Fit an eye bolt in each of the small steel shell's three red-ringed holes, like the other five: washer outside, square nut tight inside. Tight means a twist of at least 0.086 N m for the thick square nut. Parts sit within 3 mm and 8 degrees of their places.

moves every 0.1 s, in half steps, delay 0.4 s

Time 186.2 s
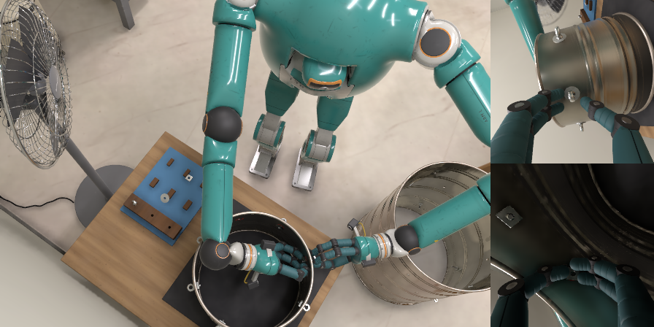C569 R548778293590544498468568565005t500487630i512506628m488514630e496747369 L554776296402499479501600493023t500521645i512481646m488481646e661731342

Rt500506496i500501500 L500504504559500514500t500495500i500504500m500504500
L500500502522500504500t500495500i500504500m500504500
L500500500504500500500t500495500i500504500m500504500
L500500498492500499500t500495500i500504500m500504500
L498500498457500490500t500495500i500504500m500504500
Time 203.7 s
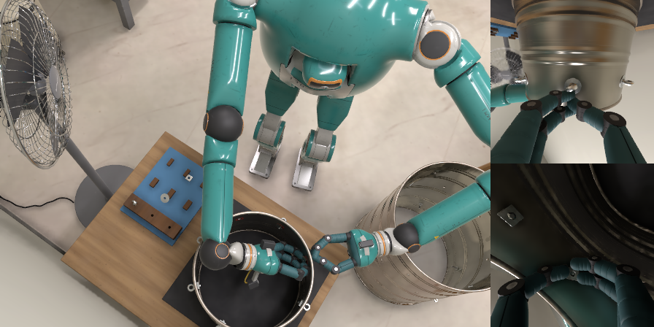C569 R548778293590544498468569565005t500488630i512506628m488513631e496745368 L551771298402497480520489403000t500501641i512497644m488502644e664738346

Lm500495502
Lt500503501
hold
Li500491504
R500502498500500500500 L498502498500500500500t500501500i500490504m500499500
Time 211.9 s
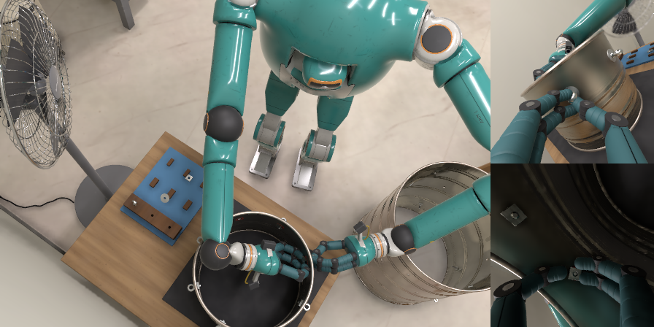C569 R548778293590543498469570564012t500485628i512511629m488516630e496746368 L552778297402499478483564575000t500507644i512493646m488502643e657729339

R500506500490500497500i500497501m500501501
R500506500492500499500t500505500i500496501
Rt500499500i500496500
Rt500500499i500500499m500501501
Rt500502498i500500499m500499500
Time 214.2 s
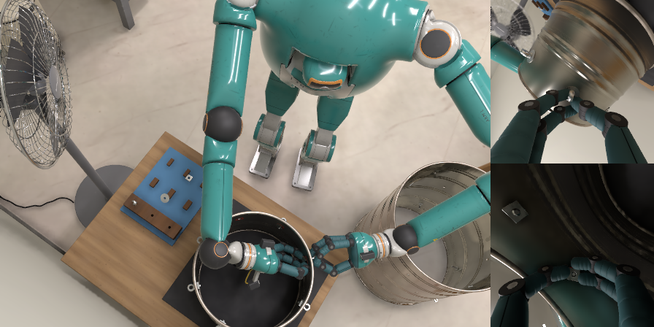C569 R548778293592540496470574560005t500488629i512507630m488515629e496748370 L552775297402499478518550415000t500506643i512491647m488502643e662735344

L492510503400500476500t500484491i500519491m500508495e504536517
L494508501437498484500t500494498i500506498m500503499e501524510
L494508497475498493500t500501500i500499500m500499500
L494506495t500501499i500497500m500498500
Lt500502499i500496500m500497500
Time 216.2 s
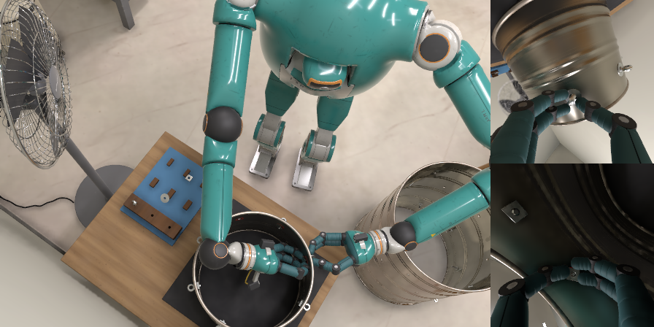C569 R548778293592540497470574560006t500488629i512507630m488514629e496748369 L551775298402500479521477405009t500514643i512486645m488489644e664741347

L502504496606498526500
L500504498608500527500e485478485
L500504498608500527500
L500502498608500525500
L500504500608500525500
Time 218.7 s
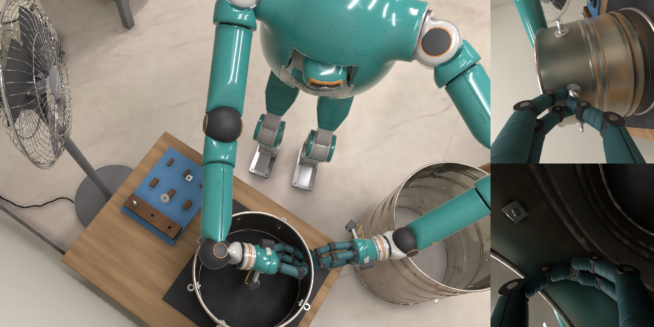C569 R548778293592540497470574560005t500488629i512507630m488515629e496748369 L552775295402498478506594466000t500498640i512488646m488500643e659732341

L500514502383498468500t500488492i500519492m500513494e510530517
L500516500383498468500t500487492e508530517
L500518498383498468500e508534517
L500518496390498471500e506536517
L503512490431496483500e503524512
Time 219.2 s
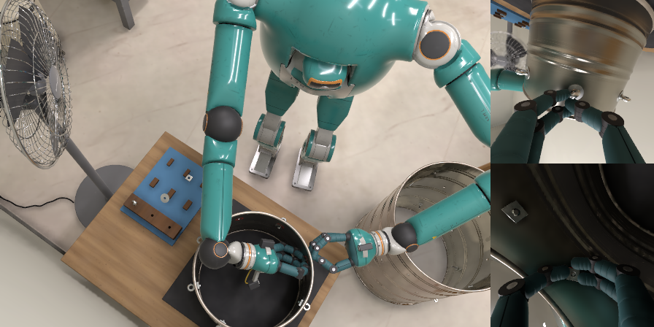C569 R548778293592540497470574560006t500488629i512507630m488514629e496748369 L551773298402498479520510403000t500498640i512489645m488499643e663737345

L504508484475496493500e500510504
Lt500490493
hold
hold
L505504494500498500500
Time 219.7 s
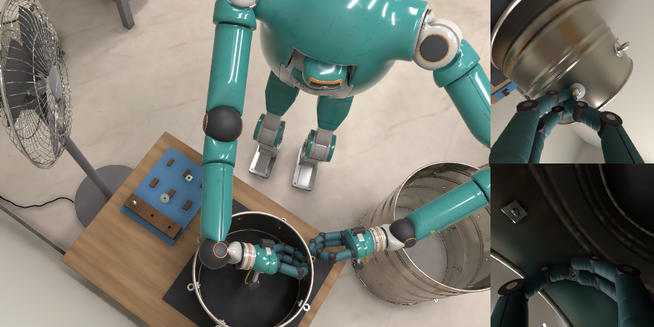C569 R548778293592540496470574560006t500488629i512507630m488514630e496748369 L551774300402499480515431430000t500496639i512492645m488499643e665744349

L506504503502500500500
L512504503t500496497i500511495m500507497
L518502504508500503500t500508502i500499500m500496501
L522500502539498510500t500523505i500485503m500481504
L522498498573496515500t500524505i500484503m500480504
L515498495591498519500i500487502m500481504
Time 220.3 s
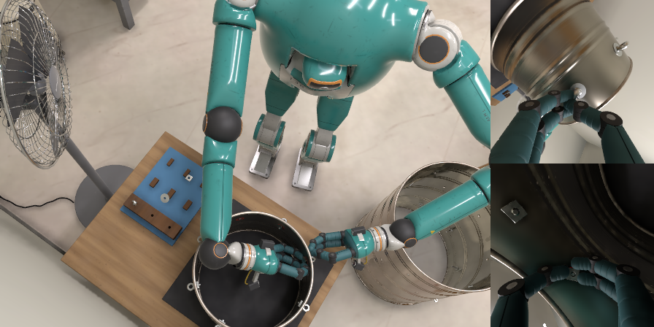C569 R548778293592540496470574560006t500488629i512507630m488514630e496748369 L551775301402499480515431429000t500497639i512495644m488500643e666744350

L505498490596498523500t500513503e490468483
L501500490596498523500t500504501m500497500
L503500490594500523500t500500501
L503502492596500523500
L503500492596500521500i500501500
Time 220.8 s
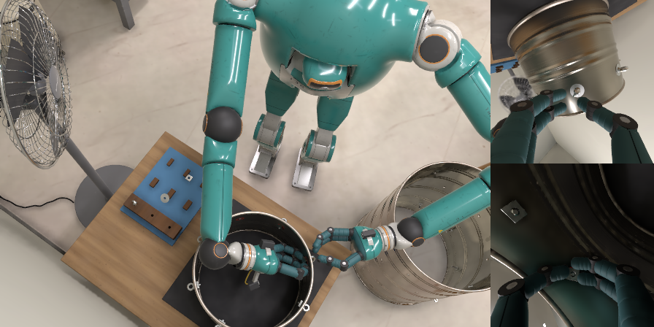C569 R548778293592540497470574560006t500488629i512507630m488514629e496748369 L556775300402500478521480404022t500520644i512481647m488481647e668738349

L500502496596500521500t500499500m500501500
L500502498596498521500t500499500e489480487
L496502498596498523500
L494502497594500523500
L492504497594500523500
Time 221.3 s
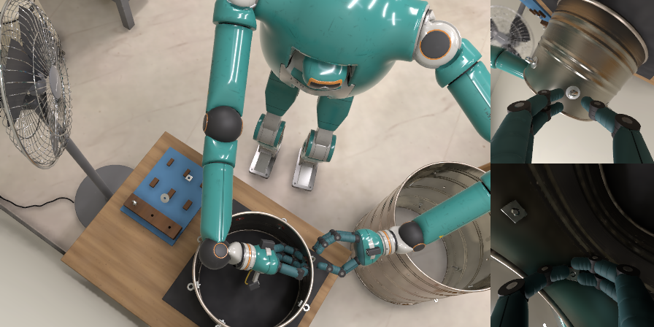C569 R548778293592540496470574560006t500488629i512507630m488514629e496747369 L556775298402500479517559421025t500522646i512480647m488479647e665734346

L492504497596498521500e483486486
Rt500502499m500499499 L492504499596500523500e481484486
L492504501596500523500
L492504501596500523500
L492504501596498521500
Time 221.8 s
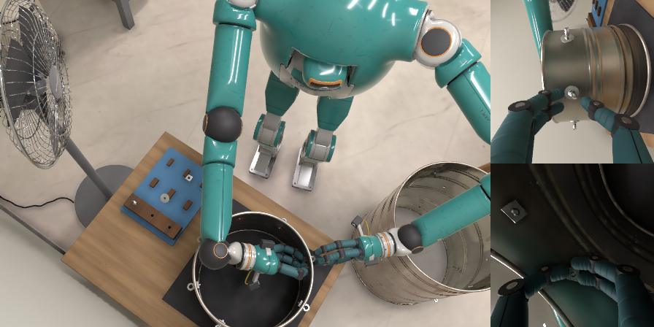C569 R548778293592540496470574560006t500488629i512507630m488514629e496748369 L555776297402500478500600498023t500521646i512481647m488480647e662730342

L492502501592498521500
L492500501584500520500e485488490
L494502501555500513500
L496500502525500507500
hold
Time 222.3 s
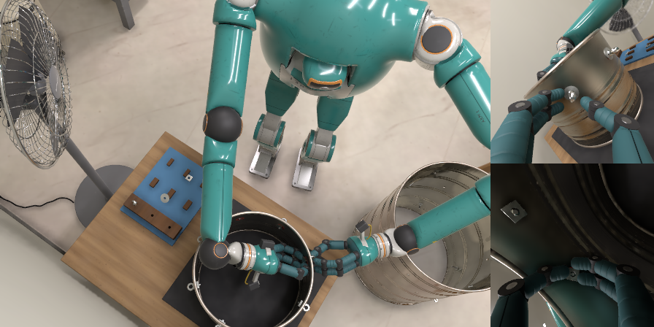C569 R548778293592540496470574560006t500487629i512507630m488514629e496748369 L553777297402500478482555582023t500521646i512481647m488480647e657727339

hold
hold
hold
hold
L500500500506500501500t500495500i500505500m500506500
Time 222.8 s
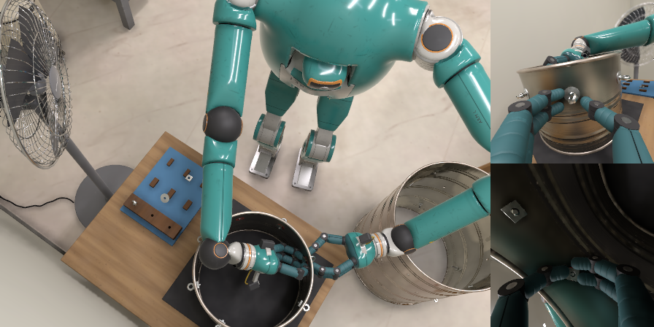C569 R548778293592540496470574560006t500487629i512507630m488514629e496748369 L552778297402500479479521595023t500521646i512481647m488480647e655726338

L500500500510500501500
L500500500508500503500t500495500i500505500m500506500
Lt500495500i500505500m500506500
Lt500495500i500505500m500506500
Lt500495500i500501500m500506500
L500500502t500495500m500506499
Lt500495500i500500499m500506500
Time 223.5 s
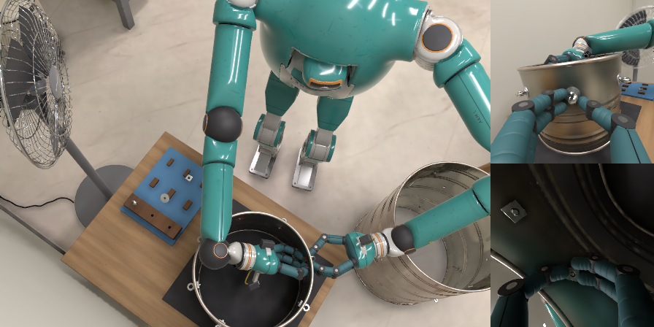C569 R548778293592540496470574560006t500487629i512507630m488514629e496748369 L552778297402500479479516596013t500516646i512485647m488486647e655726338

L500500502496500498500t500495498i500506498m500504498
L498500502488500497500t500487493i500514495m500509495
L498498500461500490500t500480488i500521492m500514492
L498498500433500483500t500478486i500523490m500513492
L496496500416502480500t500478486i500525488m500512493e504506502
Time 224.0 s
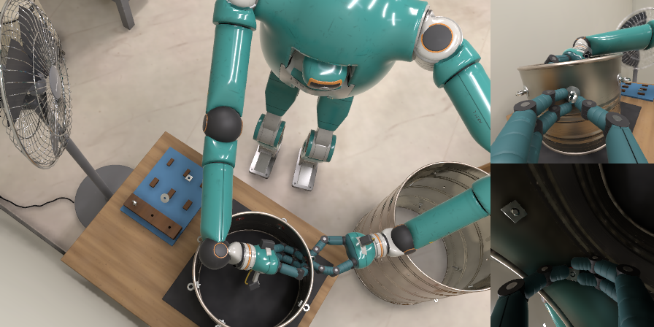C569 R548778293592540496470574560006t500487629i512507630m488514629e496748369 L552778297402499479479517596003t500510646i512485647m488494647e655726338

L496492500410502479500
L494490499408504479500t500478487i500527488
L494490501408504479500i500527487
L493490505408504479500e506506505
L491496511408504477500i500522489m500512494e506508505
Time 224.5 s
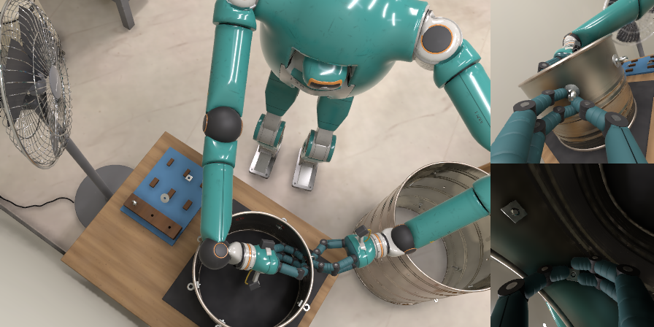C569 R548778293592540497470574560006t500488629i512507630m488514629e496748370 L552778296403500478483564575000t500507644i512484648m488502642e657728339

L493506511408502475500t500489493i500518491m500510495e507514507
L497510508416502476500t500497497i500513494m500505498
L497512506447502483500t500503500i500509496m500501500
L498516504481500492500t500495496i500515494m500507497
Lt500487491i500520490m500512493
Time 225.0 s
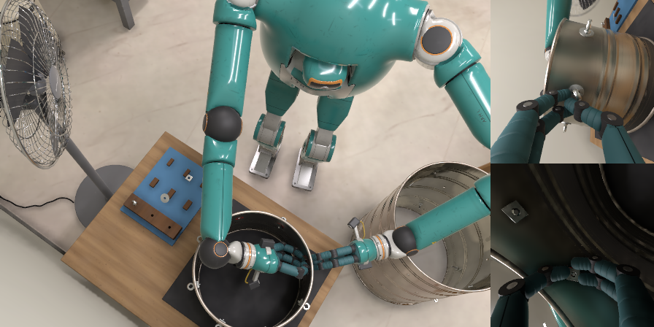C569 R548778293592540497470574560006t500488629i512507630m488515629e496748370 L552775295402498478499600499000t500497640i512490646m488500643e659731341

hold
L498514502t500487492m500512494
L502510502502500498500
L506506501502500500500t500489493
L514506501t500494496i500515493m500507497
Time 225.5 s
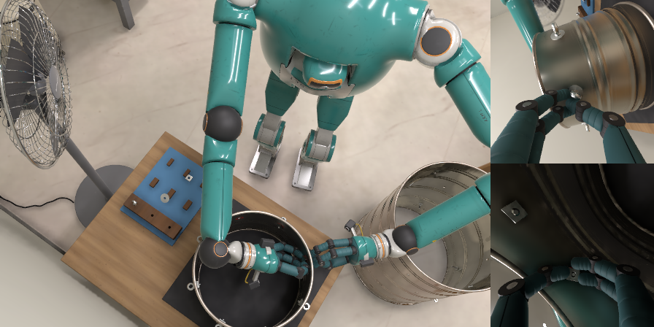C569 R548778293592540497470574560006t500488629i512507630m488515629e496748370 L552774296402498478506594467000t500499640i512489646m488500643e660732342

L524508502506500499500t500507503i500504499m500495502
L526510503530500503500t500521506i500489501m500482504
L520510504555500509500t500521505i500487501m500482503
L510506505567500513500m500482503
L502506504569500515500i500495500m500492501e493486493
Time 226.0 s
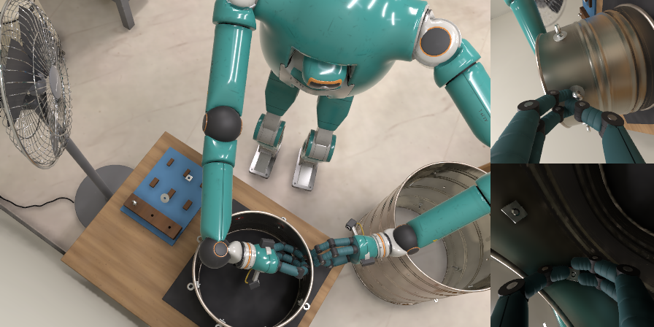C569 R548778293592540497470574560006t500488629i512507630m488515629e496748370 L553774297402497479504595468000t500499640i512492645m488500643e661732342

L500508502569500517500
L498508502571498517500
L496506500571498517500
L492504499569500517500
L488504497571500517500e483492488
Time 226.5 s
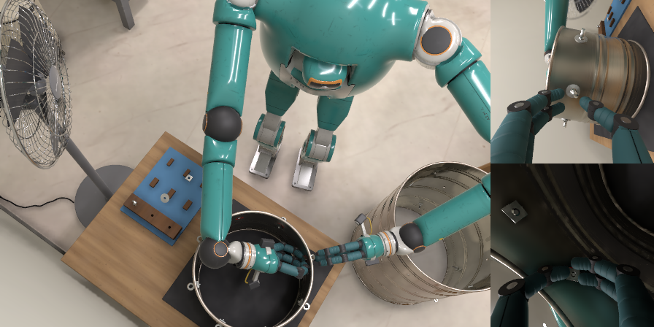C569 R548778293592540497470574560006t500488629i512507630m488515629e496748370 L556776298402500479494596527022t500520645i512481646m488481646e661728342

L488504499569500515500e483490488
L488502499553500511500e487494491
L490502499537500510500
L494502499522500506500
hold
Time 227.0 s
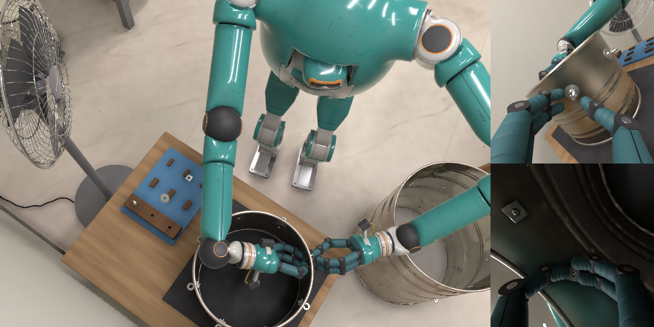C569 R548778293592540497470574560006t500488629i512507630m488515629e496748370 L554777298402500478483563576022t500520645i512481646m488481646e659727340

L500500498502500500500
hold
hold
L500502500
hold
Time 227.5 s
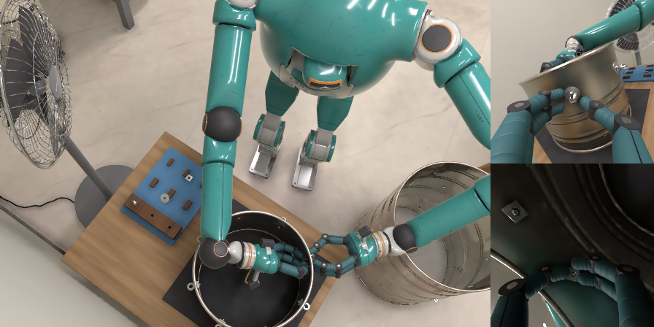C569 R548778293592540497470574560006t500488629i512507630m488515629e496749370 L553777298402500479480541589022t500520645i512481646m488481646e657726339

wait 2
L498502500512500501500t500495500i500504500m500504500
L498504502522500504500
L498502502516500504500t500495500i500504501m500504500
L500502500t500495500i500504500m500504500
Lt500495500i500504500m500504500
Lt500495500i500505500m500504500
Lt500495500i500504500m500505500
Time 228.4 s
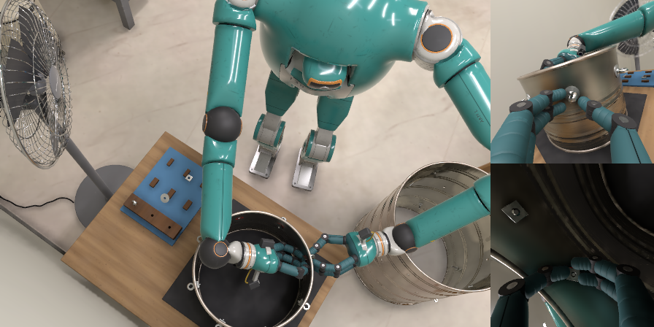C569 R548778293592540497470574560006t500488629i512507630m488515629e496749370 L552778298402500479480533592015t500516645i512484646m488484646e656726339

Lt500495500i500504500m500505500
L498500498t500501500i500505500m500505500
Lt500501500m500505500
L498500498t500498499i500500499m500501500
Lt500486495i500506497m500506497
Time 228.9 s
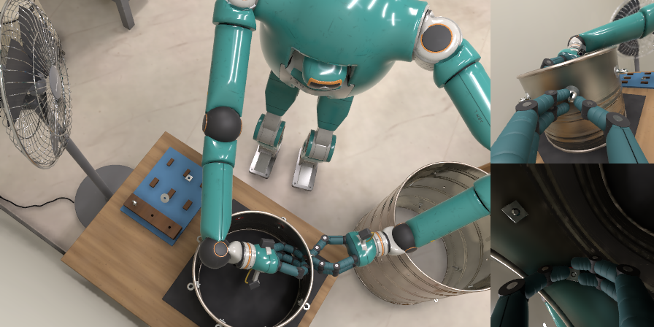C569 R548778293592540497470574560006t500488629i512507630m488515629e496749370 L552778298402500479480532593002t500510646i512490646m488491647e656726339

L496500500t500477488i500513493m500513493
Lt500477487i500517492m500515492
L500500498t500477486i500520490m500513492
Lt500477486i500521490m500512493
Rt500502500i500499500m500497499 L500500498498500500500i500521489
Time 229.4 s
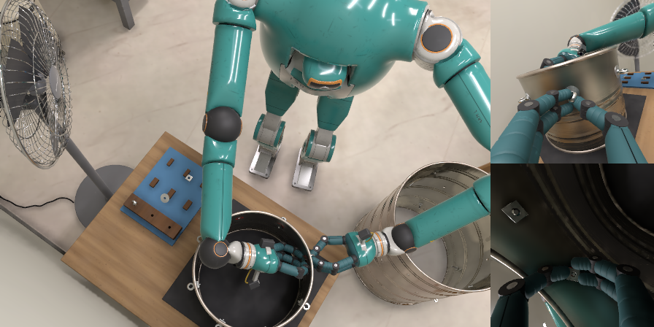C569 R548778293592540497470574560006t500488629i512507630m488515629e496749370 L552778298402500479480532593000t500507645i512491646m488498644e656727338

L500500496484500496500
L500500496471500493500
L502500496463500490500
L502500496461500490500
L502498496463502490500t500476485i500521490e500498500
